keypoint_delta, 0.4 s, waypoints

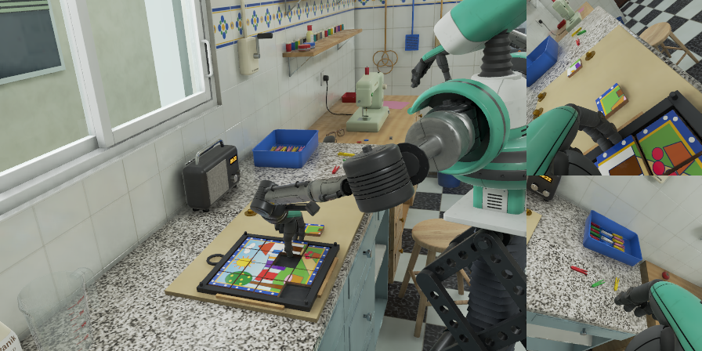R 506 306 1484, 0 100 0, -73 0 68, 96, tips 15 -12 123, 21 106 124, 4 106 125, -13 107 122, -28 104 102. L 31 602 1063, 3 100 9, -36 10 -93, 51, tips 15 -14 124, 24 -80 126, 6 -81 125, -10 -42 58, -21 -41 53. Base. Camera 638, -3 36 93, 100 8 0

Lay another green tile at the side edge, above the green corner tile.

R500500500 L500500500498500496502499505t500501500i500499500m500499500r500501500l501500500 B500500500
